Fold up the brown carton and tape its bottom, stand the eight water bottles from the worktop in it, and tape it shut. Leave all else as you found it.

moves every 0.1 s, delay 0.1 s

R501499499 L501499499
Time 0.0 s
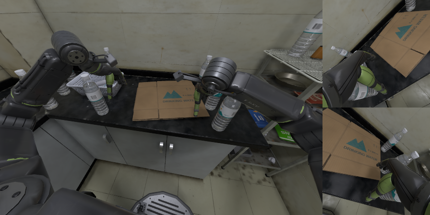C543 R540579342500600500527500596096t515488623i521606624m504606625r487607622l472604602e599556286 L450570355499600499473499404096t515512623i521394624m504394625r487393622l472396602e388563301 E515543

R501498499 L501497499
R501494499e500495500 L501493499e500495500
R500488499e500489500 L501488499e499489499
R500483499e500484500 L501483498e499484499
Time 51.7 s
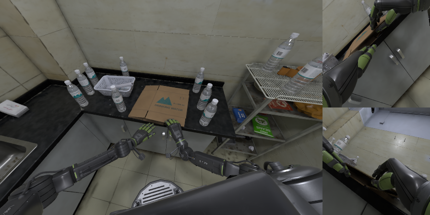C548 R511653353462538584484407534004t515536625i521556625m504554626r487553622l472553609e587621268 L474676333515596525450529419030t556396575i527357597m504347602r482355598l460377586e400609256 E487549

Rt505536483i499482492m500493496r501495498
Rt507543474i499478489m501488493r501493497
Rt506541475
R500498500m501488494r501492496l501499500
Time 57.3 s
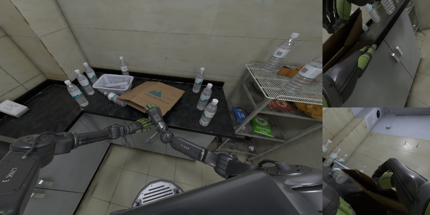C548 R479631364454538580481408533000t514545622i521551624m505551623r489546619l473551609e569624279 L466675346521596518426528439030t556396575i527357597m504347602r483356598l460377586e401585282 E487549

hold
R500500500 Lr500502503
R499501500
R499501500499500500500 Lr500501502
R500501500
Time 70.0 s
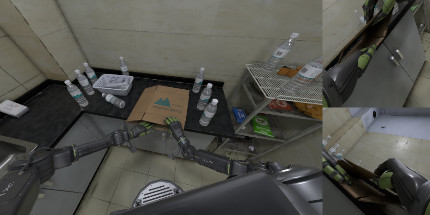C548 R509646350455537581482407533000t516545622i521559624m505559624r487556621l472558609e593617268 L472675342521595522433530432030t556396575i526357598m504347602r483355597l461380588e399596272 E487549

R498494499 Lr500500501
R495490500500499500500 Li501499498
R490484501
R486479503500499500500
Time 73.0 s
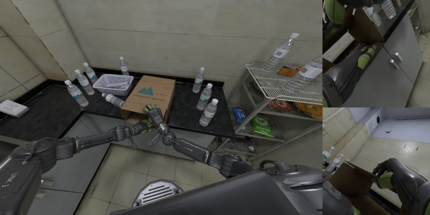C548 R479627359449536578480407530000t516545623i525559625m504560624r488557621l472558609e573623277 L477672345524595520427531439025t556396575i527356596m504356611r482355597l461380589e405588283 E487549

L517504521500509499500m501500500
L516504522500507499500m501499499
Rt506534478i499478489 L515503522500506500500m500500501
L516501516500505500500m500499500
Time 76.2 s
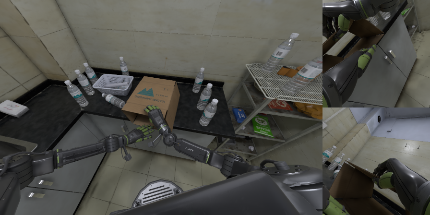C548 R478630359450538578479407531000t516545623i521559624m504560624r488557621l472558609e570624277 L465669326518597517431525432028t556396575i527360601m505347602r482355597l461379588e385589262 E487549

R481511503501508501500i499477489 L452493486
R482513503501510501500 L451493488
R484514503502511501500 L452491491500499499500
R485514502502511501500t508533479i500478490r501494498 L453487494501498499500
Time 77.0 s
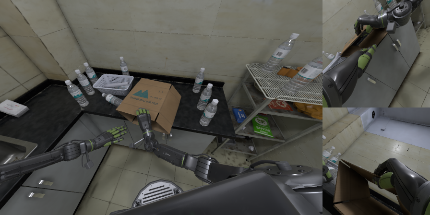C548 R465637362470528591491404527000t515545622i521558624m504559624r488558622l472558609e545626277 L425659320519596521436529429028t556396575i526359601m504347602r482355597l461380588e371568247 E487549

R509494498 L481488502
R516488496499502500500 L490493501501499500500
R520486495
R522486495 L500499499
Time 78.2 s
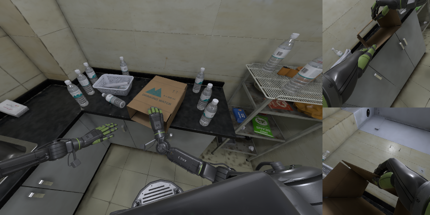C548 R488626356474528592492404527000t516545623i521558624m504558624r489557621l472558609e568628266 L417655321520595524438531428028t556396575i526359601m504347602r482355597l461380589e370565244 E487549

R506498498
R503499499
hold
hold
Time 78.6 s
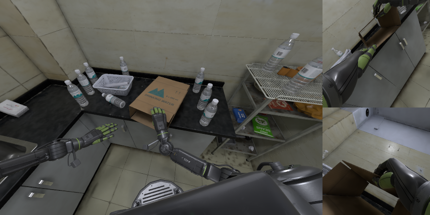C548 R490626355474528593492404527000t516545623i521558624m504558624r489556621l472558609e569628265 L417655321520595524438531428028t556396575i526359601m505347602r482355597l461380589e370565244 E487549

R501499500
hold
R502499501
L502498499
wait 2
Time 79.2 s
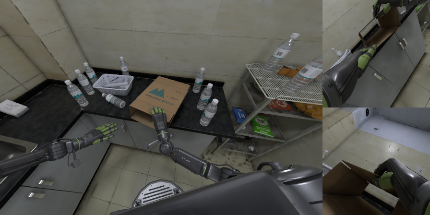C548 R490626356474528593492404527000t516545623i521558624m504558624r489556621l472558609e569628266 L418655321520595524438531428028t556396575i526359601m504347602r482355597l461380589e370565244 E487549

R501499499500500501500
hold
Lt510507504i500502502m500502503
Lt523532520i498513512m500513511r501506506
Lt513562538i496523518m499528519r502512511l503503503
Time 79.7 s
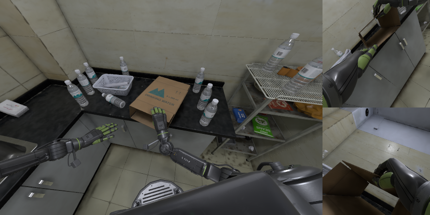C548 R490626355474528593492404526000t516545623i521558624m504558624r489556621l472558609e569628265 L417655321520595524438531428033t568406581i526365607m505351607r483357599l461380589e370565244 E487549

Lt479584544i496524515m499532516r504529520l507507507
Lt442584528i497516509m500530510l509513511
Lt448555510i499512506m500519505l507509507
Lt473526499m500510502r501512504l504506504
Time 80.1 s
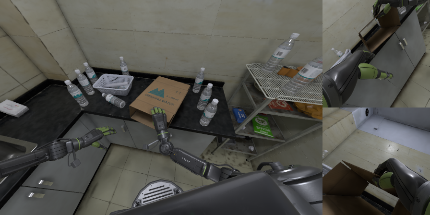C548 R490626355474528593492404527000t516545623i521558624m504558624r489556621l472558609e569628265 L417655321520595524438531428096t527503626i521389622m504390625r486385619l470393600e370565244 E487549

Lt492510498l502503502
R501498499499500501500 L501498500500499500500t494495500i500505501m500506500r501510502l501505503
R502492498497499502500 L502491501500498500500t495496500i500505500r501507501
R503484496495499503500 L503480502501497499500t497492501i500503500m500505500r500506500
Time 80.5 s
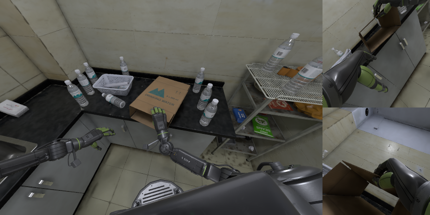C548 R490625355474529592493404528000t516545623i521558624m504558624r489556621l472558609e569628265 L418653321520595524440531427092t516506624i521402627m504397625r488397622l472398604e370564244 E487549

R505472493492498504500 L504465504503495499500t499494500i500499499m500505500r500505500
R506461490489497505500 L505453507504493499500t500494500i500497498m500505500r500505500
R508454490488497507500 L505446508504492498500t500495500i500496498m500505500r500505500
R508451492487497508500e500499502 L505443508504492498500t500494500m500505500r500505500l500497498
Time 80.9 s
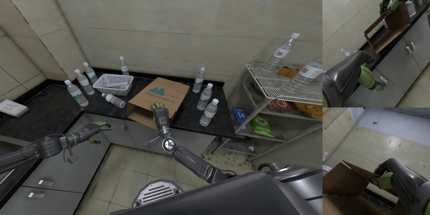C548 R492611352468540586499409542000t516545623i521558624m504558624r489556621l472558609e570629259 L419635325519593531448536423080t515499624i521405627m504403625r488404622l472399604e367557237 E487549

R508452496485496507500t508534479r500495498e504495521 L504443509504492498500t500494500i500491497m500505500r500505500
R508454499484496507500e504492534 L504442510504491498500t500495500m500505500r500505500
R508457502484496507500 L504442509504491499500t500495500m500505500r500505500
R508459503484496507500 L503442507504491499500t500495500m500505500r500505500
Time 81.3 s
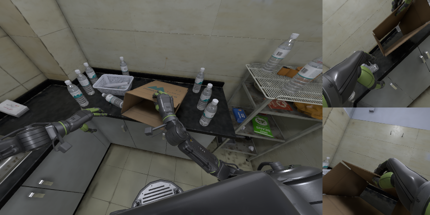C548 R494592351459554573505421561000t516545623i521558624m504557624r488556621l472558609e571626271 L420611329517591539459542419072t515492624i521401626m504410625r488410621l472396602e367547232 E487549

R507462505484495507500 L502441507504492498500t500496500m500505500r500505500e500490487
R506465508484495506500 L502442506505492498500t500496500m500505500r500505500e499500486
R506467512484496506500 L502442506505491498500t500496500m500505500r500505500e500500492
R506471514484496506500 L502441506504491498500m500505500r500505500
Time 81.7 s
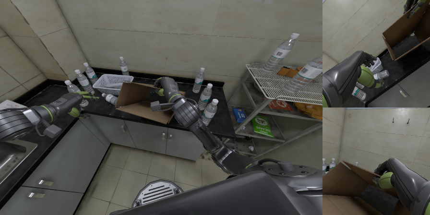C548 R497577354449566556507438578000t516545623i521558624m504557624r488556621l472558609e567618290 L420586333514587546471549417064t515487624i521401626m504416625r488417621l472396602e367544227 E487549

R505474516484496506500 L501441505504492498500t500497500m500505500r500505500
R504477517484496506500 L501441505505492499500m500505500r500505500
R503480519484496505500 L501443504504491499500t500498500m500505500r500505500
R502483521484496505500 L501445503504492498500t500503500m500505500r500505500
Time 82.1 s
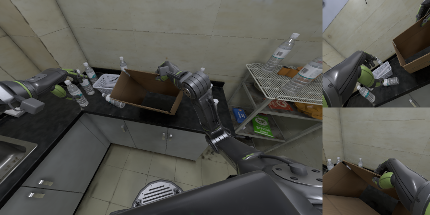C548 R498568361441572536506460591000t516545623i521558624m504557624r488555621l472558609e561608304 L420561335510584553483554417058t515484624i521401626m504423625r488423622l472396602e367539227 E487549

R501488522484497505500 L501456502504494499500m500505500r500505500e504483505
R501494522486497504500 L500470501502495499500m500505500r500505500
R503499524488498503500i499476488r500499500 L501483500m500505500r500505500
R506504527489499503500 L501494500501499500500t500501500m500505500r500505500
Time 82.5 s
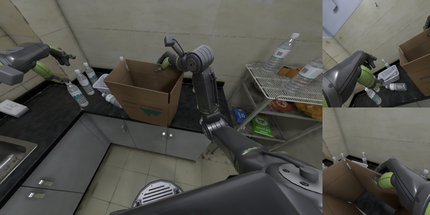C548 R498565371436575517503481598000t517545623i520558624m504556623r488553620l472558609e557600312 L420547336508582556491557418058t515487624i521401626m504429625r488430622l472396602e368533228 E487549

R508506530490500503500 Lm500505500r500505500
R509505533490500503500i500478489r500498499l500499500 Lm500505500r500505500
R509505535490500503500 Lm500505500r500505500
R510506535490500503500 Lm500505500r500505500
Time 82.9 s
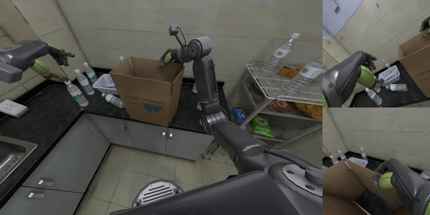C548 R501568385432573504503497600000t517545623i522558624m504556623r488554620l472557609e556594316 L420547336507582557491557419055t515488624i521400626m504436625r488436622l472396602e368533228 E487549

R510507534490501502500t506534479i498476488 Lm500505500r500505500
R509507534490501502500 Lm500505500r500505500
R509508533491501502500 Lm500505500r500505500
R508508529492501502500i499477489r500499500 Lm500505500r500505500
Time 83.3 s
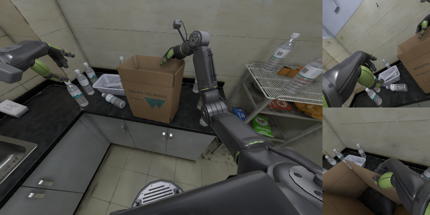C548 R504572400430571493503512599000t517545623i520558624m504556623r488554620l472557609e554584321 L420547336507582557491557419052t515488624i521400626m504442625r488442622l472396602e368533228 E487549

R507506522493501502500 Lm500505500r500505500
R505505514495500501500 Lm500505500r500505500
R502504506 Lt500495500i500498500m500501500r499493501
Lt501480498i500506502m500503498r500479500
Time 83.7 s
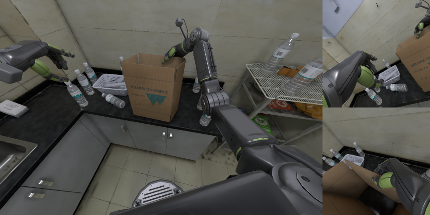C548 R507573407428569488502520598000t517544623i522558624m504556623r488554620l472557609e553576325 L420547336507582557491557419049t515487624i521400626m504447625r487446622l472396602e368534228 E487549

R499503499500501500500 Lt500495500i500501499m500502500r500503500l500503502
Lt499497500i500502499r500507499
L501499499t499499501i500500499r500508499
R501499499500500500500 Lt500497500i500503499r501506499
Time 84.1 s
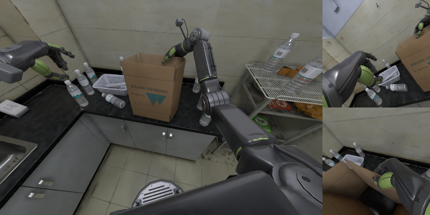C548 R507573407428569489503519598000t518544623i522558624m504556623r488554620l472557609e553576325 L420547337507582557491557419037t515478624i521403626m504449625r487444622l472399604e368533229 E487549

Rt505535479i498477488r500498499 Lt500497500i500504500
R500499499 Lt500496500i500504500r500504500l500497498
Li500506500
Lt500497500
